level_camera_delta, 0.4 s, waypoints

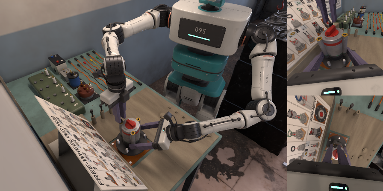R -92 603 513, 0 100 0, 60 0 80, 20. L -28 712 494, -83 50 24, 28 0 96, 95. Base. Camera 1602, 1 68 73, 100 -1 0

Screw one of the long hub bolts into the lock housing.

R500499500500397500500 L500500499500499501491 B500500500
